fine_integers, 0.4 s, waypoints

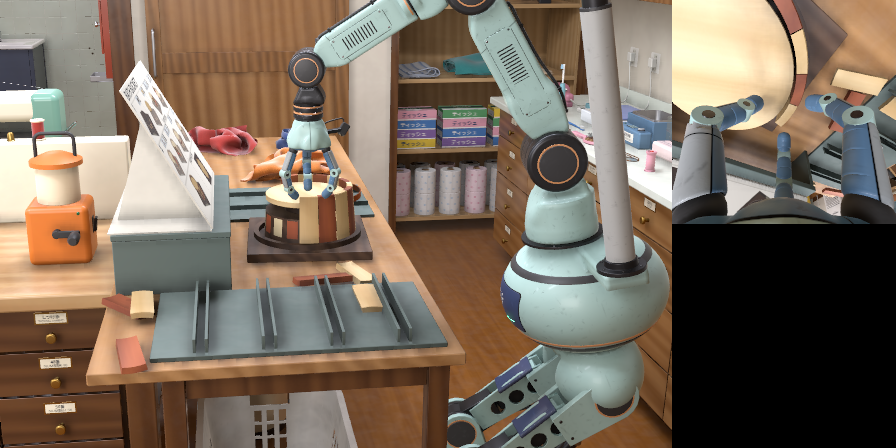R 450 -53 145, 0 -3 -100, -8 100 -3, 55, tips 0 -35 147, 31 18 147, -31 18 146. Base. Camera 464 1737 633, -4 -95 -30, -100 4 0
44975,-5284,14516,1222,-31334,432,5474,0,-3489,14669,3088,1766,14664,-3086,1784,14648,0,0,0

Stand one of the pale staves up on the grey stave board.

43721,-3614,17790,-3145,-31167,958,5742,0,-3689,14669,3195,1871,14664,-3197,1789,14648,-8,20,0
